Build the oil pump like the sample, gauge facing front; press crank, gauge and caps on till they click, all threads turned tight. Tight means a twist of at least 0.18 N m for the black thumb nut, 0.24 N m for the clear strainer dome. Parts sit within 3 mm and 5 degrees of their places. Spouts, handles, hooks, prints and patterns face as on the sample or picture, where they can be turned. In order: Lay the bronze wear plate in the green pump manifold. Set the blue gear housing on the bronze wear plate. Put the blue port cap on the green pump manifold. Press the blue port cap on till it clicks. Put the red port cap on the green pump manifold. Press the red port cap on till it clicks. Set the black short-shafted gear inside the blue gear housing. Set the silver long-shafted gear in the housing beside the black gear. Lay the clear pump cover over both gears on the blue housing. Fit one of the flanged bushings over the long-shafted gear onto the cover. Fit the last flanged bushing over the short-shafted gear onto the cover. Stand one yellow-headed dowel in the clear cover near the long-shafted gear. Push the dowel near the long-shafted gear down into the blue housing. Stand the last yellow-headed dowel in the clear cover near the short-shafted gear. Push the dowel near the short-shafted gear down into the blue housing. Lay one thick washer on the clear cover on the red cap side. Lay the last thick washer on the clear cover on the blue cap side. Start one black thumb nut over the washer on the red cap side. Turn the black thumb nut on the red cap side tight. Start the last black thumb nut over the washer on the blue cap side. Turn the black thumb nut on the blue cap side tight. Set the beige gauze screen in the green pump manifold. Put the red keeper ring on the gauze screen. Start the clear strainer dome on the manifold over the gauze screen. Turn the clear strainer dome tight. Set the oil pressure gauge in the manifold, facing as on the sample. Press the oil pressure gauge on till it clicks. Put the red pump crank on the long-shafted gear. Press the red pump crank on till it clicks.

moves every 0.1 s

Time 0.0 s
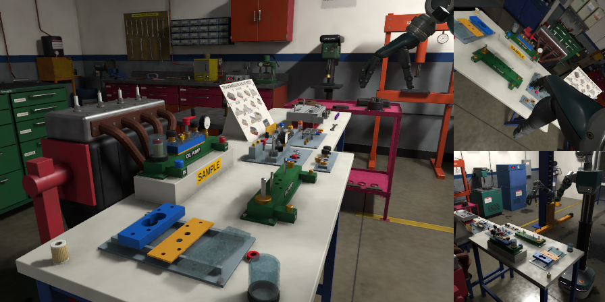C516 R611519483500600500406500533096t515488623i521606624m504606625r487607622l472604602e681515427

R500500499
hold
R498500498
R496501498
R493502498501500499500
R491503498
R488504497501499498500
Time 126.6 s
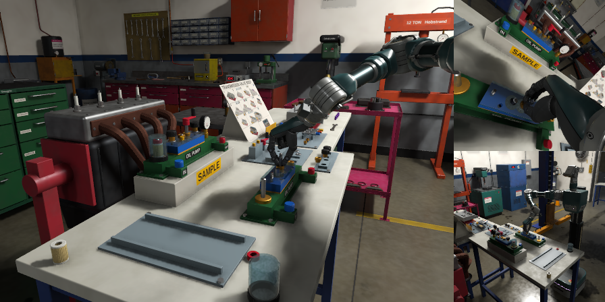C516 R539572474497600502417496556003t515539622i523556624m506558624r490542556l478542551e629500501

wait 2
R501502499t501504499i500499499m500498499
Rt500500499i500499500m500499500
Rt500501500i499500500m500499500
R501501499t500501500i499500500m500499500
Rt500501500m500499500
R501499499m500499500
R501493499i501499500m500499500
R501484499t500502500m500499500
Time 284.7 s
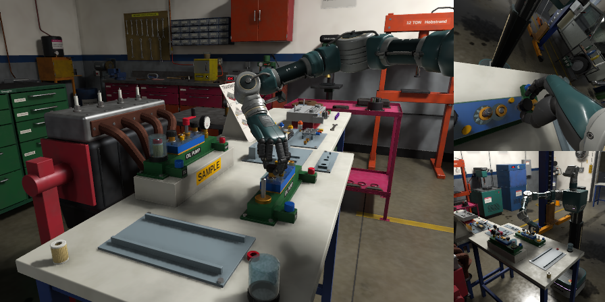C516 R531569456500600499548499413035t515522624i524572625m506572626r490541563l479539558e589497488

R501500499501445500500r500500502
R501499500501445500500
R501500500501445500500e477491480
R501499500501445501500r500499501
R501499500501445501500
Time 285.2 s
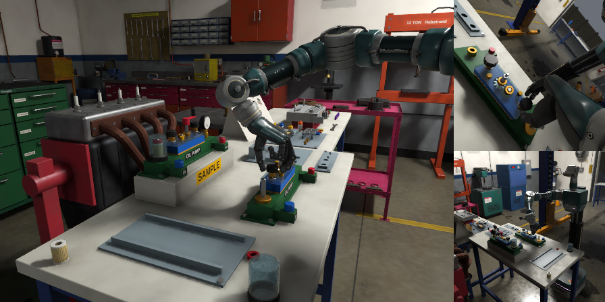C516 R531569456500600499600500492035t515522624i524572625m506572626r490541565l479539559e576494478

R500499500501445500500
R500500500501445500500
R500500499500445500500
R501499499500446500500e508483505
R500499499500446500500
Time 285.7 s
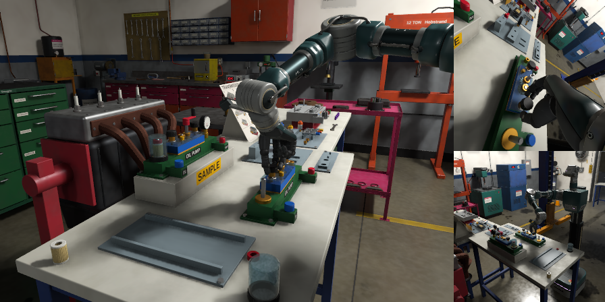C516 R531569456500600500553500585035t515522624i524572625m506572626r490540566l479539559e577488478

R500499499500446500500
R500500499500446500500
R500499499500446501500e529487519
R500500498499445501500e537496524
R500500498499445500500e545505528
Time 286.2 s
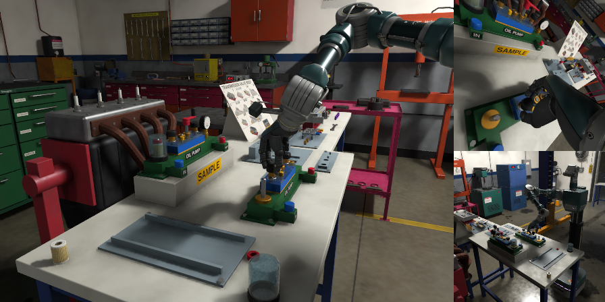C516 R530569456500600499459501591035t515522624i524572625m506572626r490540566l479539559e590481487

R501500499500446500500e552515530
R501499499500446501500e557520528
R500499499499446501500
R499499500499448501500
R499499500499456501500
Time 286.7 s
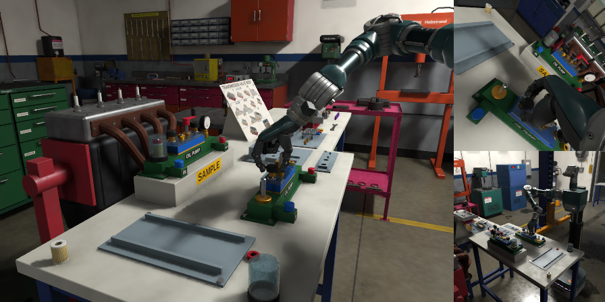C516 R531569456501600500403501526035t515522624i524572625m506572626r490540566l479539559e614486498

R500500499499464501500
R500500499499468501500
R499499500500477501500
hold
R500499499500497500500
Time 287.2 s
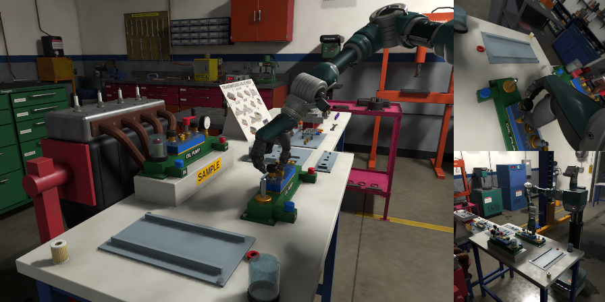C516 R530569456500600500404500471035t515522624i524572625m506572626r490540566l479539559e616480497

hold
hold
Ri500499500m500499500
Rt500505500i500495500m500494500
hold
Ri500495500m500494500
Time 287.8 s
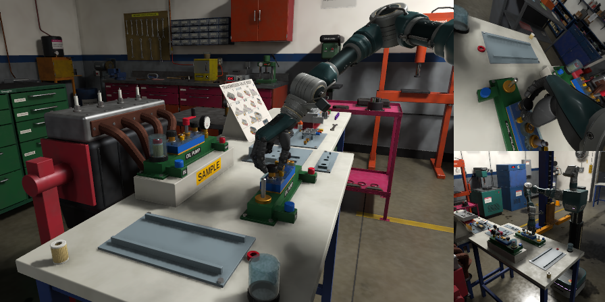C516 R530569456500600500405500470028t515525624i524568625m506567626r490540566l479539559e616480497

Rt500499500i500495500m500494500
Rt500499500i500495500m500494500
Ri500494500m500499499
R501500498t500504499i500498499m500497498
Rt501512498i499497499m500495498r500500498l500500498
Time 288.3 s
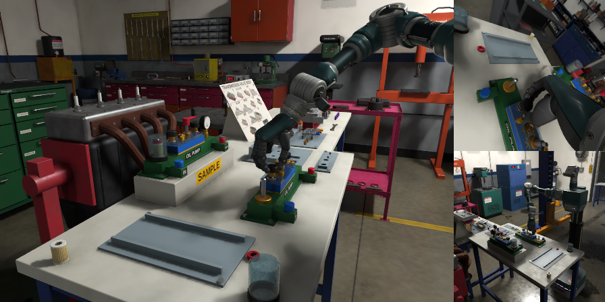C516 R530569456500600500405500470024t515525624i524563626m507564625r490540566l479539559e616480497

Rt501514497i499496498m499493498r500500497l501500497
Ri499495498
R501500498500506500500i499493498m500493497r500500497l501501497e502508502
R501500498500516500500r500500497e508520506
R501500498500528499500t501512497l500500498e509533508
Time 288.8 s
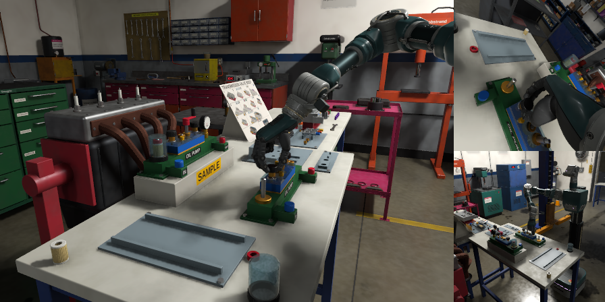C516 R530569456500600499401500484022t514526624i524563625m507563625r491540561l479540555e617484498

R501500498501540499500t502513497m499492498r500500497l500500498
R501500499501548500500t503515496i499493498m499491497l500500498
R501500498501553501500t503517495i498491497m499489496r500501497l500501498
R501500498501556500500m500490496l500501498
R501500498501557499500r499501498
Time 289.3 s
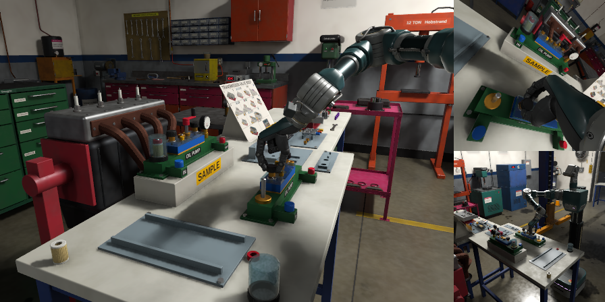C516 R530569456500600499426500567021t515527624i523563625m506563626r491541557l479541552e607494497

R501500498501557499500r499501499l500501499e450505479
R501500498501556499500
R501500498501556499500
R502500497500557499500t501517495r500502499
R502500497500557499500
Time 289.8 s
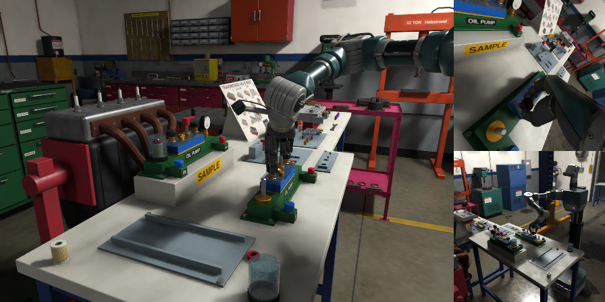C516 R531569456499600499518501598021t515527624i523563625m506563626r490543556l478542551e586499486

R501500497500556499500
R501499497501556499500
R501499497500556499500
R501499497500556500500
R501499497500556500500
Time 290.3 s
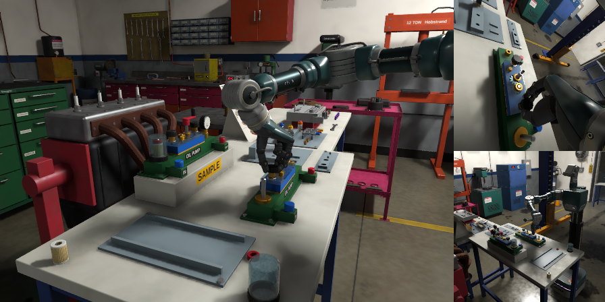C516 R531569456500600500593500537021t515527624i523563625m506563626r490543556l478542551e578506480

R501500497500556500500
R500499497500556500500e502473504
R501499497500556500500e505463508
R500499498501556500500
R500499498500556500500t500515496i499492498m499492497
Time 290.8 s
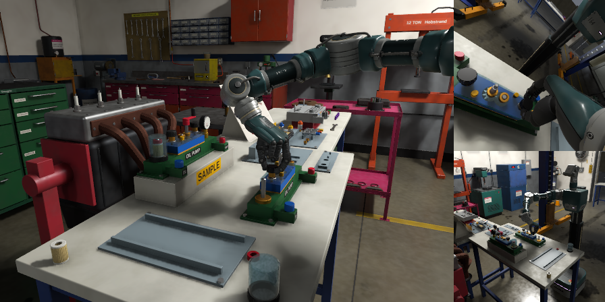C516 R531570456500600500581500441021t516527624i523563625m506562625r490543556l478542551e582499483

R500499498500556500500t500516496
R500499498500556500500t499512497i499494498m500494497
R500499498500556500500m500494498
R500500498500556500500e546495522
R500499499500556500500i499495499
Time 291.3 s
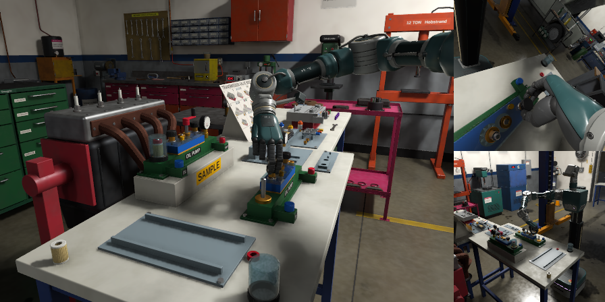C516 R531570456501600500493500400022t514526624i524562625m506562626r490543556l478542551e602499495

R500499499500554500500
R500499499500550501500t502514497
R500500499501545501500t502516496i499493498m500492497
R500500499500531500500t503518495m500491496
R500499498500514500500i499492497
